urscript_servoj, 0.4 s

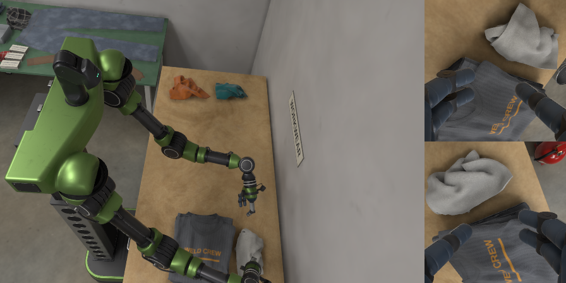R joints 22 34 64 52 -95 98, 666 -338 1031, 5 20 -98, -39 -90 -20, 50, tips 0 -34 145, 12 33 146, -12 33 146. L joints -13 33 63 52 -70 119, 675 -46 1028, 0 -31 -95, 34 -89 29, 43, tips 0 31 145, 12 -30 146, -12 -30 146. Torso joints 773. Base. Camera 377 -637 2432, 8 57 -82, 99 1 10
servoj([0.3898, 0.5970, 1.1177, 0.9068, -1.6628, 1.7127]) # right
rq_move(155) # right
set_thumb([0.000, -0.034, 0.145]) # right
set_index([0.012, 0.033, 0.146]) # right
set_middle([-0.012, 0.033, 0.146]) # right
servoj([-0.2315, 0.5795, 1.1013, 0.9070, -1.2217, 2.0705]) # left
rq_move(168) # left
set_thumb([0.000, 0.031, 0.145]) # left
set_index([0.012, -0.030, 0.146]) # left
set_middle([-0.012, -0.030, 0.146]) # left
set_torso([0.773])
set_base([0.000, 0.000, 0.0000])

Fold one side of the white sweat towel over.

servoj([0.4185, 0.6596, 1.0043, 0.9248, -1.5908, 1.6931]) # right
rq_move(154) # right
set_thumb([0.000, -0.035, 0.145]) # right
set_index([0.012, 0.032, 0.147]) # right
servoj([-0.2311, 0.5878, 1.0864, 0.9516, -1.2290, 2.0395]) # left
rq_move(167) # left
set_base([0.000, 0.000, 0.0003])
